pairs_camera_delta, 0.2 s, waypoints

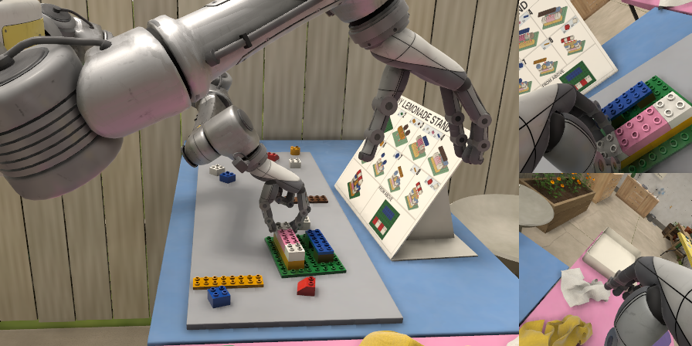R 187 -29 644, -2 94 34, 100 -1 9, 104, tips 9 -10 133, 25 112 135, 7 113 135, -11 113 131. L 49 109 1118, -2 94 34, -98 5 -19, 25, tips 15 -30 133, 26 -71 135, 7 -71 134, -11 -47 60. Base. Camera 538, 2 -94 -34

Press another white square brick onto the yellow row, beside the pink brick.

R: position x=+1 y=+0 z=+0 | L: position x=+0 y=+9 z=+3 rotation rx=+0.1 ry=-0.1 rz=+0.1 grip=-15 thumb thumb_x=+1 thumb_y=-32 thumb_z=-12 index index_x=-2 index_y=+16 index_z=-5 middle middle_x=-1 middle_y=+15 middle_z=-6 ring ring_x=+0 ring_y=+1 ring_z=+0
